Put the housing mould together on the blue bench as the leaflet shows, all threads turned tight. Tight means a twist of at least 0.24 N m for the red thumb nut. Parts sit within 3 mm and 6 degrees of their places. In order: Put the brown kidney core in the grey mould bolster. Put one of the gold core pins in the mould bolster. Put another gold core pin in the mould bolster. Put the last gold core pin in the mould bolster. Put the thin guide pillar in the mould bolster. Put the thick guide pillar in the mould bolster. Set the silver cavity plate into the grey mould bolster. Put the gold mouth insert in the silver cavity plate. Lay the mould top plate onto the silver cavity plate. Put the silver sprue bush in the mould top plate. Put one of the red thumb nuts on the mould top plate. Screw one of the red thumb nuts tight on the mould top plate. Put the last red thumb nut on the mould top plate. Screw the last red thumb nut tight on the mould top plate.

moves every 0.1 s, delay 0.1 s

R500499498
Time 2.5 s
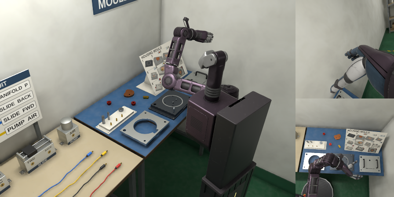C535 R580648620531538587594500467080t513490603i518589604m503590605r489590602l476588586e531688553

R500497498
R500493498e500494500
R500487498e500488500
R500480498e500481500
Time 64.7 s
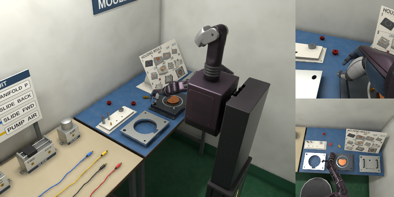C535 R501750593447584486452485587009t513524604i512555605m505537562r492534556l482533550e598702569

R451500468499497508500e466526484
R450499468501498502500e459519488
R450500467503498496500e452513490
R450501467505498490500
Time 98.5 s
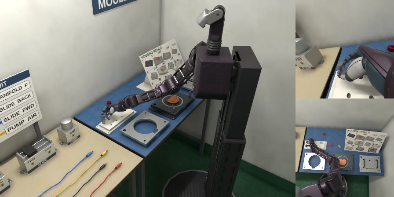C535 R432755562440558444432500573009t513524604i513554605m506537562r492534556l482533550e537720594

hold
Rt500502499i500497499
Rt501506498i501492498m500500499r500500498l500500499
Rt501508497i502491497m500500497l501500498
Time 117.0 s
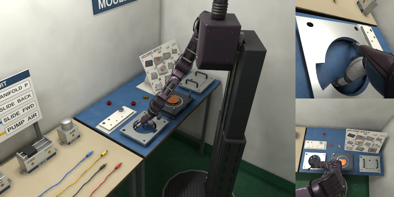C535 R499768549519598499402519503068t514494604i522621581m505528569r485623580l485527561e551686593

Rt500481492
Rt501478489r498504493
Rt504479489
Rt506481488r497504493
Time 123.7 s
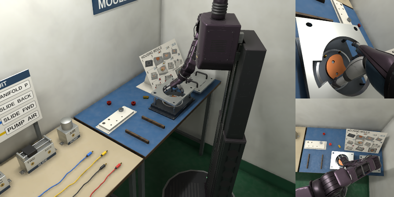C535 R545747614513599500401513503072t520490604i522622579m505528569r487621581l485527561e585646644

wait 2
R499496499
R498496499
hold
R499496498500500501500
hold
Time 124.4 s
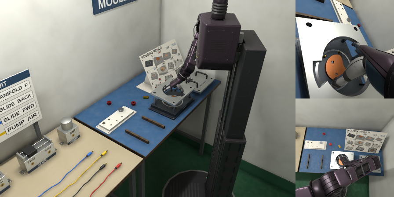C535 R544747614513599500401513503072t520490604i522622579m505528569r487621581l485527561e585646644

hold
R500498499
R500499499499500500500
R500501500498499499500
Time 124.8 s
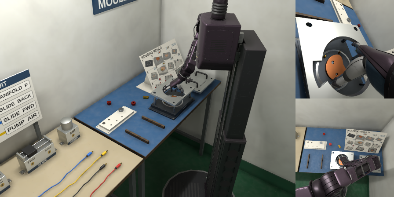C535 R545748614513599499401513503072t520490604i522622579m505528569r487621581l485527561e585646644

R499503500497499499500
R500504500496498499500
R500504500496498499500
R500504500497499499500
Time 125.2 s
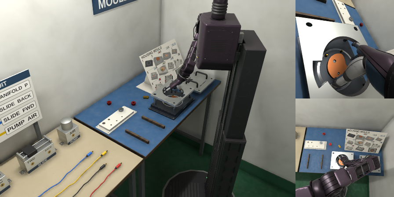C535 R545751614516599494401516500073t520490604i522623579m505528569r487621581l485527561e585647644

R499503499498499499500
R499503499
R499502499
R499502499
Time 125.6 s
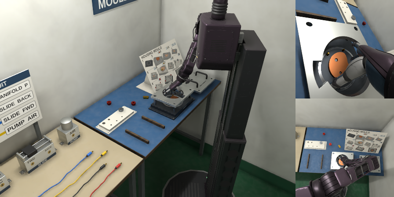C535 R545754615517598492402517498073t519490604i521623579m505528569r487621581l485527561e584649643

R499502499
R499503499
R499504499
R500505499
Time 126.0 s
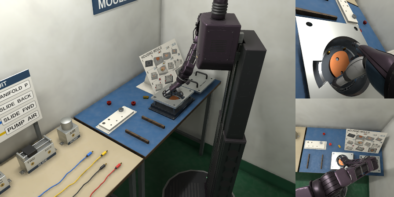C535 R545756615517598492402517498073t519490604i521623579m505528569r487621581l485527561e585651642

R500505499
R499504498502501500500
R499503497503501500500
R498502497504502500500
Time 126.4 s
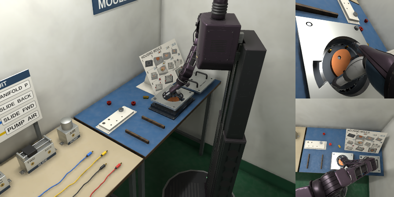C535 R545760614518598494402518500073t519490603i521623578m505528569r486621581l485527561e584654640

R498500497505502499500
R498499497504502499500
R498498497503501500500
hold
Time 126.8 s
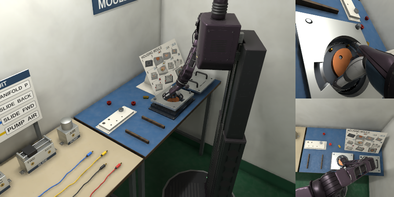C535 R545761614520598498402520503075t517488603i522624577m505528569r487621581l485527561e583656639

Rt500487494i501495506r497499502
Rt498486493i502491510r496496505
R499497498t496486493i503490511r495495506
R501497498501501500500t495487492i503494506r495500501
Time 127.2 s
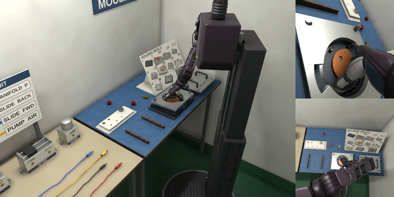C535 R544761614519598499402519503071t514487602i523614588m505528569r485615589l485527561e583656639

Rt499493497i502502499r496506494
R502500500500500499500t503509501i499506494r498512486
Rt503511502i497509489r501510489
R499496500t501509501i494505493r503508490
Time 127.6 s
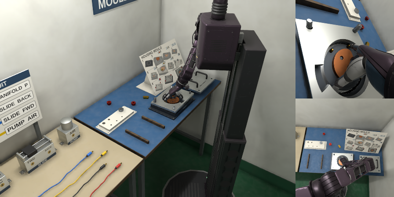C535 R545761614519598499402519503066t514495605i523618584m505528569r483620584l485527561e584656639

Rt500505500i495505493r505505493
R498499499i498505493r506505493
Rt500501500i502505493
R499499498501500501500i506505494r503505493
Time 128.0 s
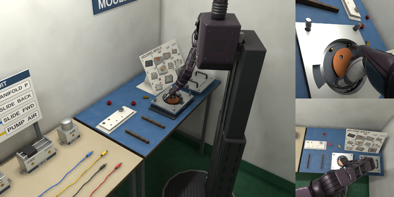C535 R545761614521598499402521503061t514500605i519620582m505528569r487620584l485527561e583656639

Ri510504494r501505493
Ri512504493r498505493
Ri511503493r496505493
Ri508504493r493505493
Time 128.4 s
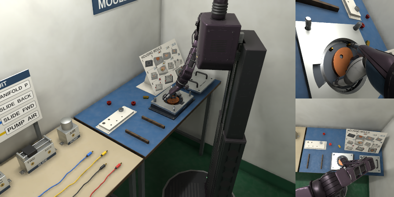C535 R545761614521598499402521504061t514500605i527620582m505528569r487621583l485527561e583656639

Ri502505493r492504493
Ri496505493r491504493
R497496499500501500500i492505493r492504493
R496495499500502499500i489505492r495504493
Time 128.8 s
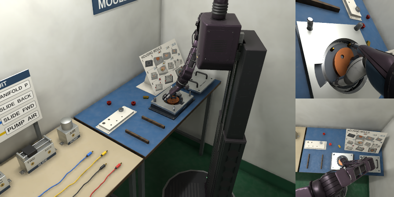C535 R546761614522598499403522503061t514500605i524620582m505528569r482621582l485527561e582656639

R496494500501502497500i489505492r499505493
R496493500501503496500r502505493
R497492500500504495500i502505493r505505493
R498492500500505495500i511504494r506505493
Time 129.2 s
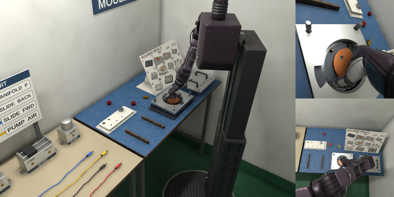C535 R545759613529596497405529506062t514500605i515622580m505528569r485621583l485527561e579654641

R499493499501505496500i514504494r506505493
R501494498501503497500i514503494r503505493
R502494497500502499500i514503493r498505493
R502493498i509503493r493504493
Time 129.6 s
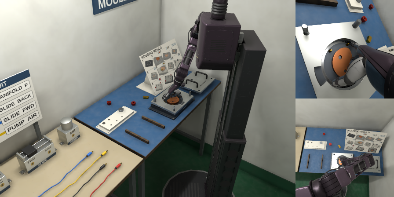C535 R546757613535593496407536511062t514500605i529622580m505528569r490624580l485527561e577652642

R502491499i501504493r487504493
R501487499501500503500i491505493r486503493
R502482499501500504500i490502499r495501497
R502481499501500505500i494499502r504498504
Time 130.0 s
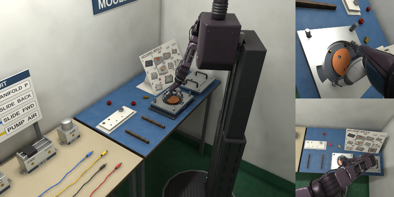C535 R547752613532595496406532512063t514500605i525625576m505528569r477626575l485527561e579649644

R502484499501500505500i498498503r508498504e503486506
R500489499500500504500i499496504r506499503
Ri499497503r503498503
hold
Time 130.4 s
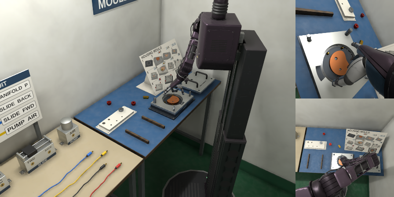C535 R547747613527596496404527512061t514500605i522621581m505528569r485623580l485527561e580645645

R500500499r500499500
hold
Ri500499502m500500501r500502497
Rt500498500i500493508m500503509r500498502l500500499
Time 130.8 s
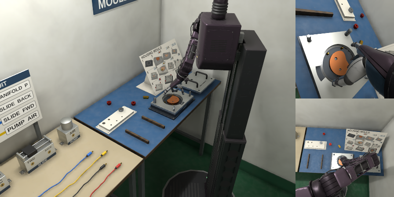C535 R547748613527596496404527512061t514500605i522620581m505528569r485621583l485527561e580645645

Rt499494500i499486514m499515524r502464518l500500498
Rt499491499i498474519m500543534r505426506l499501496
Rt499492499i498480514m500550527r506422473l498504492
Ri499483509m501539511r504451457l498504493
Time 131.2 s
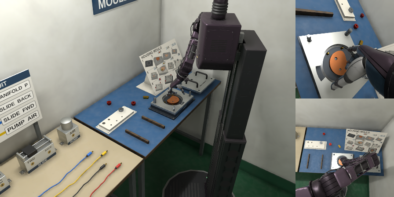C535 R547748613527596496404527512077t513492604i520598600m504565605r490548590l484529556e580645645

Rt500498499m501525500r502485468
Rl499501498
Rr500500497
R499499499501500501500t500513501i500486501m500489500r500500496l499501499
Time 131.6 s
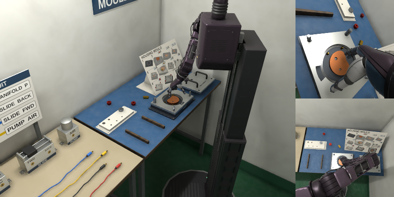C535 R547748613527596496404527512080t513490603i520590604m505589605r492533559l483532551e580645645

R498498500501502503500t500517501i500484501l500501499
R495497501502505507500t500515501i500486501m500488500
R491495503503509512500t500513500i500488500m500488500
R488494505504511517500t500513500i500488500m500488500
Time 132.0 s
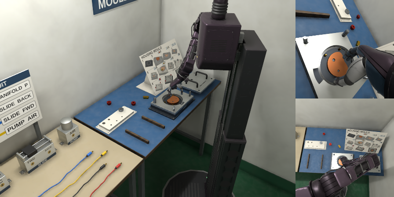C535 R545746614517598498403518519052t513508605i520571606m505574605r492533555l482533550e582645645

R484494506505514520500t500507500i500489500m500488500
R482495507505516522500t500504500i500495500m500495500
R481496507504516523500t500503500i500497500m500495500
R480497508502517523500t500502500i500498500m500498500
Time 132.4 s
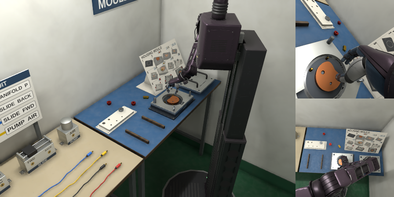C535 R537744618488599503409487539034t513516605i520561605m505563605r492533555l482533550e588651641

R477499508500518522500t501513498i499492499m500493498r500501498l500500499
R475500509499519521500t500502500i500498500m500498500r500501500l500500499e502525484
R472501510497520519500t499499500i500502500r500500501l500500501
R469502512494521515500t499495501m500502501r500500501l500500501
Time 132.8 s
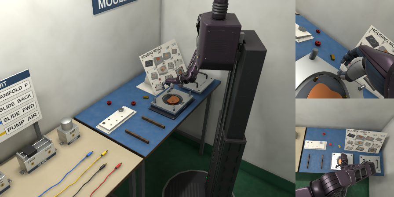C535 R526744622461591509430464561025t513521604i520558605m505559605r492534555l482533550e589661635

R467503513492523511500
R466504513490524505500
R466505512489524499500
R466507512488523494500
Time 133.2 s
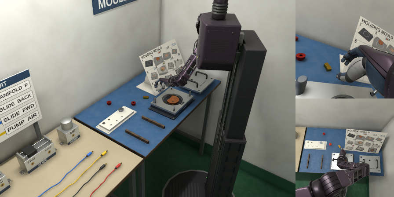C535 R513746628456589511458469585030t513518605i520561605m505560605r492534555l482533550e584669629

R468508511488522490500
R471510510489521486500e464509491
R475512509490520483500
R478513507491518482500
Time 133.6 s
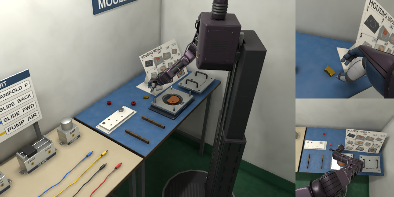C535 R501750633475597507483489598030t512518605i520561605m505560605r492534555l482533550e570674624

R482513505493516482500
R486512503495513485500
R491509502496510489500
R495505501498506493500
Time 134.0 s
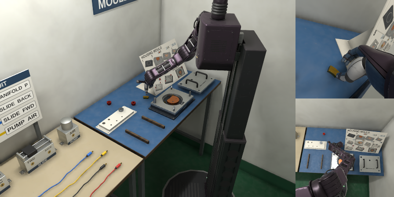C535 R496756634497600501501499600030t512518605i520561605m505560605r492534555l482533550e555676616

hold
hold
R501499500500500500500
hold
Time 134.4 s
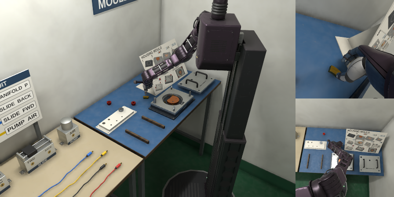C535 R496756634500600500503500600030t512518605i520561605m505560605r492534555l482533550e553677615

R500500499
hold
R500501499
R500504499
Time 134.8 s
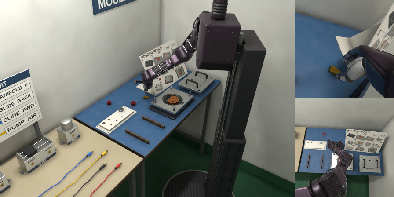C535 R496756634500600500503500600030t512518605i520561605m505560605r492534555l482533550e553677615

R501509499
R501514500501499500500
R501517500
R500517499
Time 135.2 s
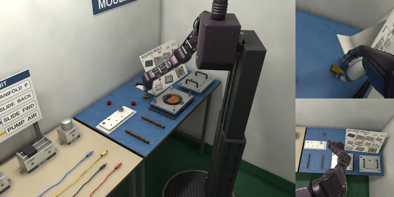C535 R496762635500600500502500600030t512518605i520561605m505560605r492534555l482533550e551678612

R500514499
R500510499
R501506499
hold
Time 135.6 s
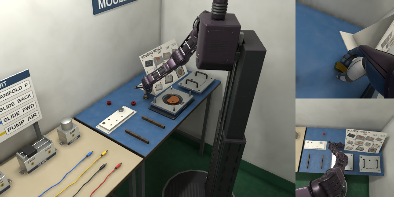C535 R496767635500600500502500600030t512518605i520561605m505560605r492534555l482533550e548679608

hold
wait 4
R501499500
hold
hold
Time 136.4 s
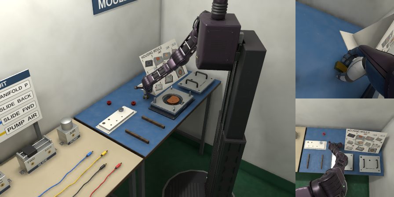C535 R496767635500600501502499600030t512518605i520561605m505560605r492534555l482533550e548679608

hold
Rt500507500i500495500m500495500
hold
Rt500506500i500495500m500495500
Rt500505500i500495500m500495500
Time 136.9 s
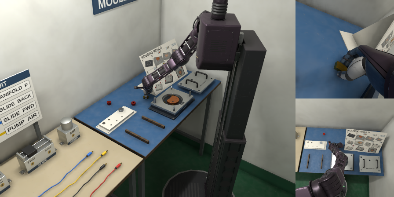C535 R496767635500600501502499600019t513524605i520556605m505556605r492534555l482533550e548679608

Rt500505500i500495500m500495500
Rt500506500i500495500m500494500
Rt500503499i500498499m500498499
Rt501509497i499496499m500496498r500500499l500500499
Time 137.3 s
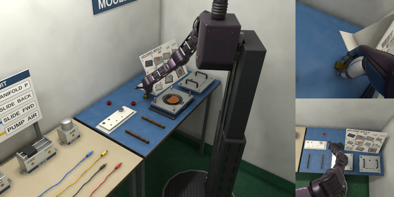C535 R496767635500600501502499600014t513526606i520553606m505552606r492534555l482533550e548679608

Rt501515494i499494497m500494496r500500497l501500498
Rt501516494i499493498m500493497
R500498499t501516495i499492498m500492497l501500498
R500495499500499499500r500500498l500500498
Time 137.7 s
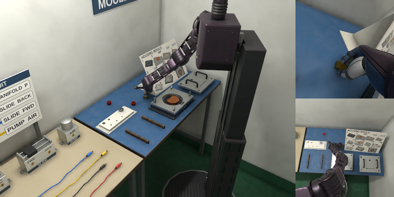C535 R496767635500600501502499600012t513528604i520553605m505553605r492534553l483533548e548679608

R501491499500497499500r500500498l500500498
R501487499500494500500r500500498l500500498
R501482499500491500500
R501479498500487500500r500500498l500501498
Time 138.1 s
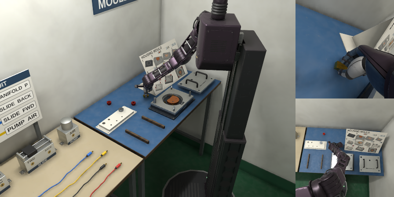C535 R496762635500600501494499600012t513527605i520552606m506553606r492534551l482533546e553678613

R501478496500483500500
R501478496500481500500e518486526
R501478496500481500500r500501498l500501498e515484526
R502479495500482500500
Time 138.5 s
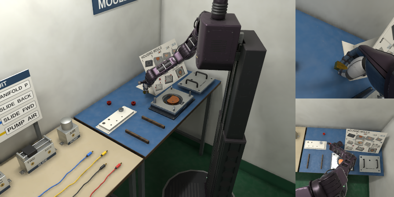C535 R496753634500600501469499595012t512527605i520552606m506552606r492534549l482534544e560673623

R502479494499482500500
R502479493499481500500
R502479493500481500500t502516494r499501499
R503480491500481500500
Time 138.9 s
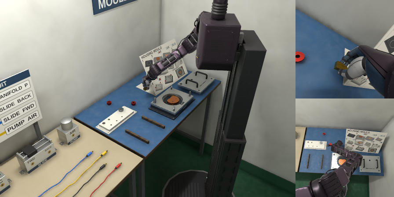C535 R497744631500600501445499584012t513527605i520552606m506553606r492535547l482535543e566666631

R504482489500481500500
R505483487500482500500
R505485486500482500500
R506487484499481500500
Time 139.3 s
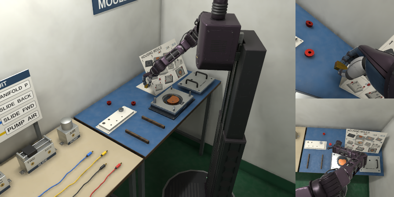C535 R499737626500600501425499567012t513528604i520552606m506553606r491535547l482535543e569660637

R506490482499481500500
R507493481500481499500t503515495i498492497m499491496r500501500
R507495480500481500500
R507495480500482500500e501490506
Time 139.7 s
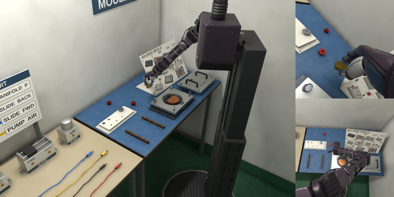C535 R502734619500600501410500544012t514527604i520552605m505552605r491536547l482535543e572655640

R507495479500482500500e500490506
R506494480500481500500
R506493481500482500500
R506492484500483500500t500515495m500493497
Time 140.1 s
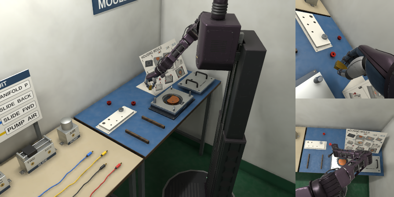C535 R504732611500600501402500519012t514527605i519553605m505552605r491536547l482535543e572651642

R505492486499486499500
R503494490499490499500
R501496493500494500500
hold
